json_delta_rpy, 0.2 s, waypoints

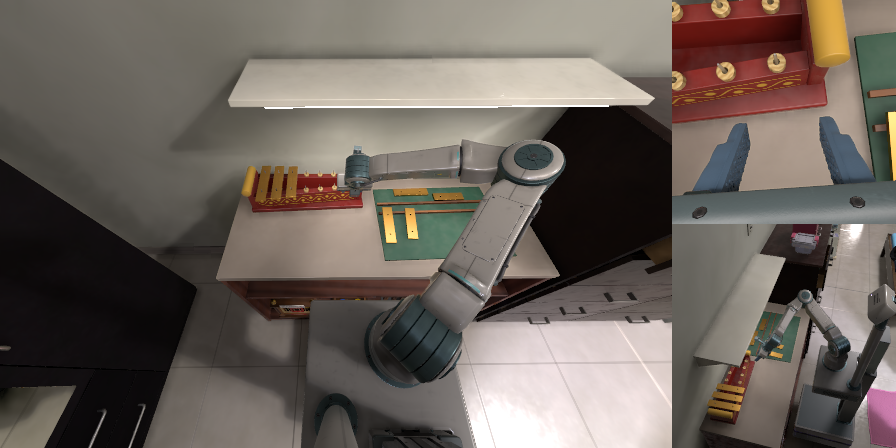R 566 95 171, 50 1 -87, 2 -100 0, 53. Base. Camera -5 151 775, 57 0 -82, 1 -100 0

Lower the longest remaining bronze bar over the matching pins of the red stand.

{"arm": {"position": {"x": -21.6, "y": -51.0, "z": -3.0}, "rotation": {"roll": -0.5, "pitch": 0.5, "yaw": -0.5}}}
